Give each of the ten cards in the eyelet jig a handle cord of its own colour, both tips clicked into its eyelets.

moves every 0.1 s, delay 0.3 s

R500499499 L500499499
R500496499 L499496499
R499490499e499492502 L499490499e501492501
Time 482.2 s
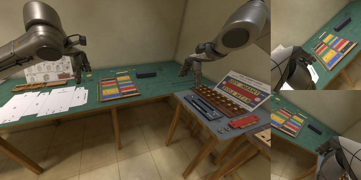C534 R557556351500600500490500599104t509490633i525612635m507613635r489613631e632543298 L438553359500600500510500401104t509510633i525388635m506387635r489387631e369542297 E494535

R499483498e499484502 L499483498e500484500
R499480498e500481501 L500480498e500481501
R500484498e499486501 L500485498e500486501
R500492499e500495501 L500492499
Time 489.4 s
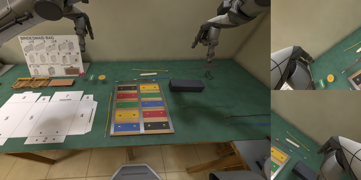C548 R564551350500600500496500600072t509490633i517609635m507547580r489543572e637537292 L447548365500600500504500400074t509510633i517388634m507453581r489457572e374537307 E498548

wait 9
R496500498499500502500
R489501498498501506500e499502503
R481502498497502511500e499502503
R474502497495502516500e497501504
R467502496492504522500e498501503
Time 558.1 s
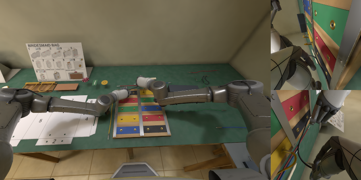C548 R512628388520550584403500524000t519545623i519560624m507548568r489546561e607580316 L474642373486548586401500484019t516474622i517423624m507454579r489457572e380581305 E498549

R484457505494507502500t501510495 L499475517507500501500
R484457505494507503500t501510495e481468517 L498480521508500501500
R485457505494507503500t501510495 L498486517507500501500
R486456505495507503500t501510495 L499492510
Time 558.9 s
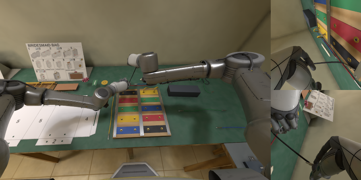C548 R500593392531565569410497543000t519545623i519560624m507548568r489546561e592554330 L474625379485538592401500484020t516475622i517424623m507453580r489457572e379573308 E498549

R476462500494508504500t501510495
R471468496494509504500t501510495
R467471493494509504500t501511495
R465479490493508504500t501511495
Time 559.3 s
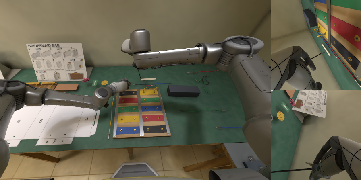C548 R494579394535571561415497552000t519545623i519560624m507548568r489546561e584545333 L474625379485537592401500484020t516475622i517424623m507453580r489457572e379573308 E498549

R467485490494507503500t501510495
R473490491496506502500t501510495
R481493493497505502500t501510495
R491496495t501511495
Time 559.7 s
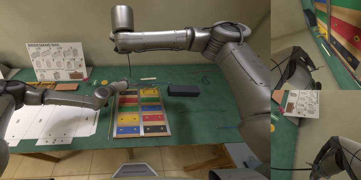C548 R479567391538580547423499564000t519545623i519560624m507548568r489546561e564536337 L474625379485537592401500484020t516475622i517424623m507453580r489457572e379572308 E498549

Rt501511495
Rt501511495
Rt501510495
Rt501510495
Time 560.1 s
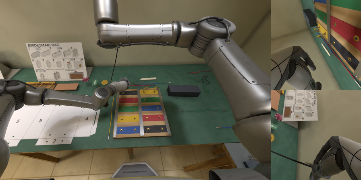C548 R472565388539582542427500568000t519545623i519560624m507548568r489546561e558534337 L474625379485537592401500484020t516475622i517424623m507453580r489457572e379572308 E498549

Rt501511495
R501500499t501511495
R502500499t501511495
Rt501510495
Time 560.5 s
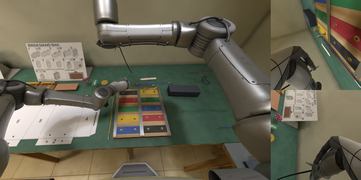C548 R472565388539582542427500568000t519545623i519560624m507548568r489546561e558534337 L474625379485537592401500484020t516475622i517424623m507453580r489457572e379572308 E498549

Rt501510495
Rt501511495
Rt501511495
Rt501511495
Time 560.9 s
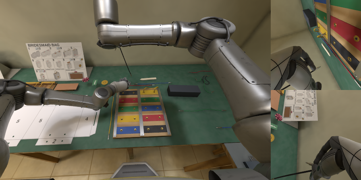C548 R472565388539582542427500568000t519545623i519560624m507548568r489546561e558535337 L474625379485537592401500484020t516475622i517424623m507453580r489457572e379572308 E498549

Rt501511495
Rt501511495
Rt501511495
Rt501511495
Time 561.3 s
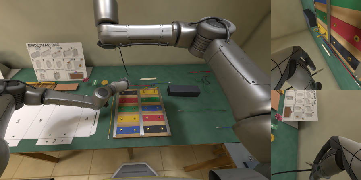C548 R472565388539582542427500568000t519545623i519560624m507548568r489546561e558535337 L474625379485537592401500484020t516475622i517424623m507453580r489457572e379572308 E498549

Rt501511495
Rt501511495
Rt501511495
Rt501511495
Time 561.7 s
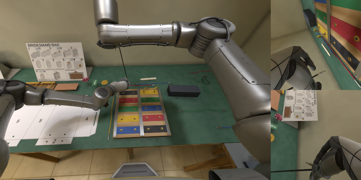C548 R472565388539582542427500568000t519545623i519560624m507548568r489546561e558535337 L474625379485537592401500484020t516475622i517424623m507453580r489457572e379572308 E498549

Rt501511495
Rt501511495
Rt501511495
Rt501511495
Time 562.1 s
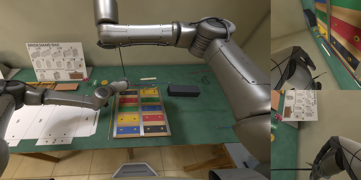C548 R472565388539582542427500568000t519545623i519560624m507548568r489546561e558535337 L474625379485537592401500484020t516475622i517424623m507453580r489457572e379572308 E498549

Rt501511495
Rt501511495
Rt501511495
Rt501511495
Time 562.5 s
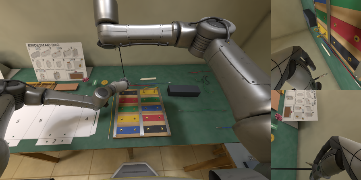C548 R472565388539582542427500568000t519545623i519560624m507548568r489546561e558535337 L474625379485537592401500484020t516475622i517424623m507453580r489457572e379572308 E498549

Rt501511495
Rt501511495
Rt501511495
Rt501511495
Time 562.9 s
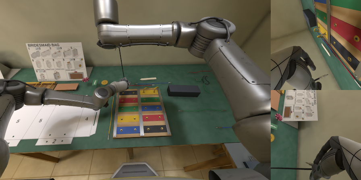C548 R472565388539582542427500568000t519545623i519560624m507548568r489546561e558535337 L474625379485537592401500484020t516475622i517424623m507453580r489457572e379572308 E498549

Rt501511495
Rt501511495
Rt501511495
Rt501511495
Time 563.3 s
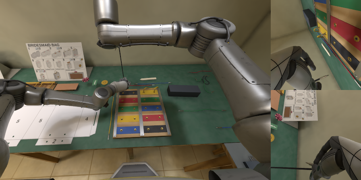C548 R472565388539582542427500568000t519545623i519560624m507548568r489546561e558535337 L474625379485537592401500484020t516475622i517424623m507453580r489457572e379572308 E498549

Rt501511495
Rt501511495
Rt501511495
Rt501511495
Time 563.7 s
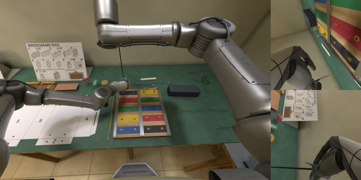C548 R472565388539582542427500568000t519545623i519560624m507548568r489546561e558535337 L474625379485537592401500484020t516475622i517424623m507453580r489457572e379572308 E498549

Rt501511495
Rt501511495
Rt501511495
Rt501511495
Rt501511495 L502500503499500500500t500497500i500503500
Rt501511495 L503503511497499501500t501495500i501505500
Rt501511495 L504504518496499502500
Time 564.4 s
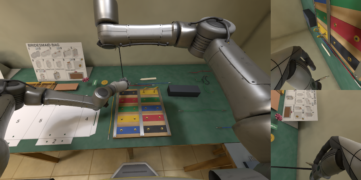C548 R472565388539582542427500568000t519545623i519560624m507548568r489546561e558535337 L474625379485537592401500484020t516475622i517424623m507453580r489457572e379572308 E498549

Rt501511495 L504504522496500502500t501496500i501505500
Rt501511495 L502503522497500502500t500496500i500505500e511494510
Rt501511495 L500502518t500496500i500505500e508495507
Rt501511495 L500500512t500496500i500505500
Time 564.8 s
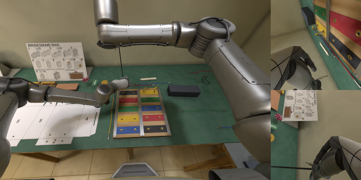C548 R472565388539582542427500568000t519545623i519560624m507548568r489546561e558535337 L475627386484542590401497483013t516470622i518429624m507453580r489457572e382571311 E498549

Rt501511495 L499499506t501496500i501505500
Rt501511495 L500499502t501496500i501505500
Rt501511495 Lt501496500i501505500
Rt501511495 Lt500496500i500505500
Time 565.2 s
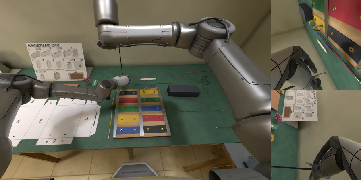C548 R472565388539582542427500568000t519545623i519560624m507548568r489546561e558535337 L475628392483543589401496483005t517465622i519435624m507453580r489457572e385570313 E498549

Rt501511495 L501499499t500496500i500505500
Rt501511495 Lt500496501i500505500
Rt501511495 Lt501496501
Rt501511495 Lt500499499i500502499
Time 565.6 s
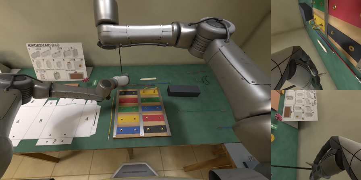C548 R472565388539582542427500568000t519545623i519560624m507548568r489546561e558535337 L474628392483543589401496483000t518460622i519441624m507453580r489457572e385570313 E498549

Rt501511495 Lt500496497i501505497m500500499r500500498
Rt501511495 Lt501492496i502508495m500500496r500500497
Rt501511495 Lt501490496i502509495r500500497
Rt501511495i502491496 Lt501489496i502510495m500500496r500500497
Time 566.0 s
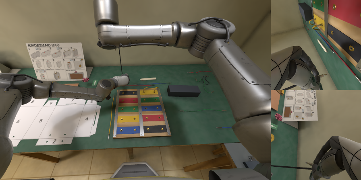C548 R472565388539582542427500568000t519545623i519560624m507548568r489546561e558535337 L474628392483543589401496483000t518459623i519443624m507453580r489457572e385570313 E498549

Rt501511495 Lt501490496m500500497r500500497
Rt501511495 Lt501490496m500500497r500500497
Rt501510495i501491495 Lt501490496m500500497r500499497
Rt501510495
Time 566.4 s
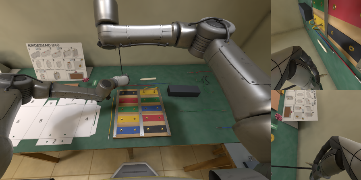C548 R472565388539582542427500568000t519545623i520560624m507548568r489546561e558535337 L474628392483543589401496483000t518459622i520443624m507453575r489457568e385570313 E498549

Rt501510495 L502499499t501490496m500500497r500499497
Rt501510495
Rt501511495 Lm500499497r500499497
Rt501511495
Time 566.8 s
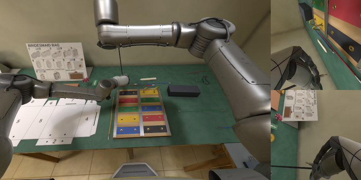C548 R472565388539582542427500568000t519545623i520560624m507548568r489546561e558535337 L475628392483543589401496483000t518459622i521444624m507453572r489456564e385570313 E498549

Rt501511495
R502500498t501511495 Lm500499499r500499499
R507506499501498500500t501511495
R514515501503496499500t501511495
R523526503505494497500t501511495e527515499
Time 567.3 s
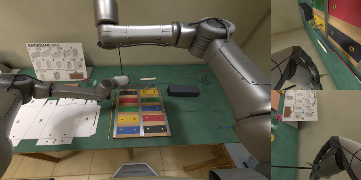C548 R472565388539582542427500568000t519545623i520560624m507548568r489546561e558535337 L475628392483543589401496483000t518459622i521444624m507452568r489455561e385570313 E498549

R529535504507492496500t501511495
R533541505508491496500t501511495
R535544505508490496500t501511495 L501498499500500500500
R536546505508489496500t501511495 L500500494
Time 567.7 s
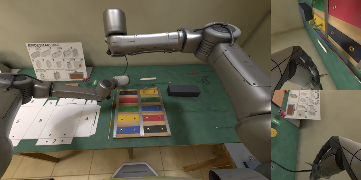C548 R480574390538578551421498562000t519545623i520560624m507548568r489546561e569540337 L475627392483543589401496483000t518459622i521444624m507451568r489454560e385570313 E498549

R537546505509489496500t501511495e540531487 L500502489499500499500
R537546506509489495500 L499505483499500498500
R536546505509489495500 L499507479499500498500
R535548503508490495500 L499512477499500498500
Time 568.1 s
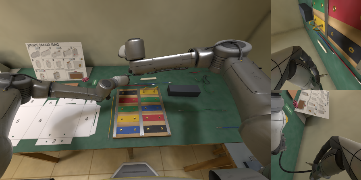C548 R492591393534570563414497550000t519545623i520560624m507548568r489546561e581550334 L474628391483543589401496483000t518459622i521444624m507451568r489454560e384570313 E498549

R533547500508490496500 L500515477498501498500
R526547492508490496500e526534477 L500517480498501498500e498512493
R518545482508491496500e519533479 L500517484498500499500
R509536479506493497500 L500515488498500500500
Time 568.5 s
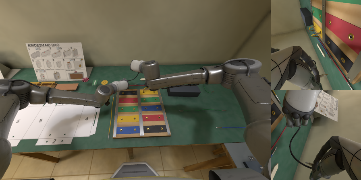C548 R508613396527557577406498535000t519545623i520560624m507548568r489546561e601567324 L474633382485546588401500484000t518459622i521444624m507451568r489454560e381575308 E498549

R503527481504495498500 L500513491498500500500
R500513488 L500506495
hold
hold
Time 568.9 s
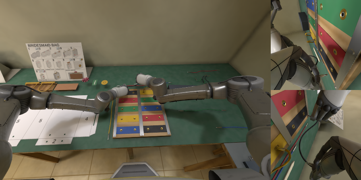C548 R513629389521549585403500524000t519545623i520560624m507548568r489546561e607579316 L474640377486548586401500484000t518459622i521444624m507451568r489454560e380579306 E498549

hold
hold
Lt503490496
hold
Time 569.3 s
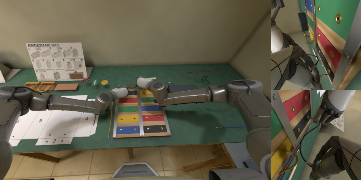C548 R513630388521549585403500524000t519545623i520560624m507548568r489546561e607581315 L474641376486549586401500484000t518459622i521444624m507451568r489454560e380580306 E498549

R499498500
L499499500t504490496
R500499499 Lt504490496
L500499499t504490496
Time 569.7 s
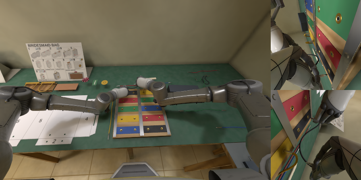C548 R513630388521549585403500524000t519545623i520560624m507548568r489546561e607580316 L474641376486549586401500484000t518459622i521443624m507451568r489454560e380580306 E498549

Lt504490496
L502500497t504490496
L505501495t504490496
L506501495t504490496
L504501497t504490496
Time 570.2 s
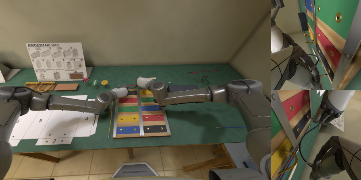C548 R513630388521549585403500524000t519545623i520560624m507548568r489546561e607580316 L474641376486549586401500484000t518459622i521443624m507451568r489454560e380580306 E498549

L501502498t504490496
L500503499t504490496
L499503499t504490496
L499502498t504490496
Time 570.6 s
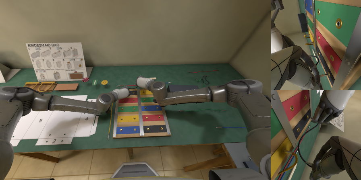C548 R513630388521549585403500524000t519545623i520560624m507548568r489546561e607580316 L476642375486549586401500484000t518459622i521443624m507451568r489454560e381581306 E498549

L498502497t504490496
L497502497t504490496
L497502498t505490496
Lt505490496
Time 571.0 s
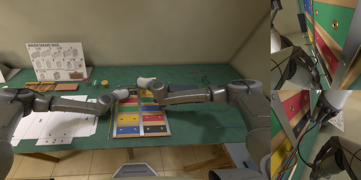C548 R513630388521549585403500524000t519545623i520560624m507548568r489546561e607580316 L475643375486549586401500484000t518459622i521443624m507451568r489454560e381582306 E498549

Lt505490496
Lt505490496
Lt505490496
Lt505490496
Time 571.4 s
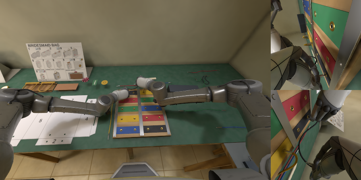C548 R513630388521549585403500524000t519545623i520560624m507548568r489546561e607580316 L475643374486549586401500484000t518459622i521443625m507451568r489454560e381582305 E498549

Lt505488495i501511493
Lt506480490i503519487m500500501r500500501
Lt507470483i506527479
L500499500
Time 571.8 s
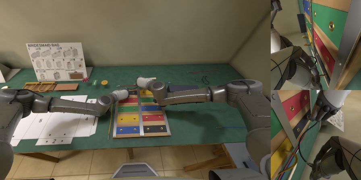C548 R513630388521549585403500524000t519545623i520560624m507548568r489546561e607580316 L475644374486549586401500484000t518459622i521443625m507451568r489454560e381582305 E498549

Lt507469483
L499500500m500500499r500500499
L499501500
L500503500
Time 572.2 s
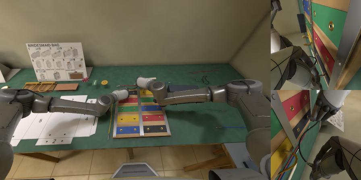C548 R513630388521549585403500524000t519545623i520560624m507548568r489546561e607580316 L475644374486549586401500484000t518459623i519443624m507451569r489454561e381582305 E498549

L500506500
L499508500
L499508499
L500508499
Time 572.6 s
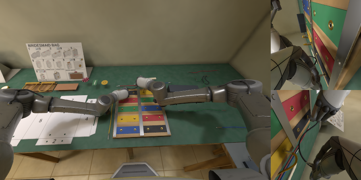C548 R513630388521549585403500524000t519545623i520560624m507548568r489546561e607580316 L475644375486549586401500484000t518458623i519443625m507451568r489454560e381583305 E498549

L500508499
L500508498
Lt504471482i507528477
Lt504471482
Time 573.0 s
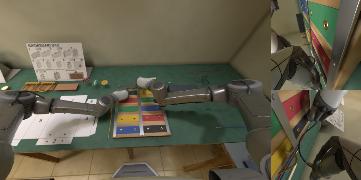C548 R513630388521549585403500524000t519545623i520560624m507548568r489546561e607581316 L475646375486548587401500484000t518458623i519443624m507451568r489454560e381584305 E498549

Lt504471483
Lt504470483i507528478
Lt504470483
Lt503473485i506526481
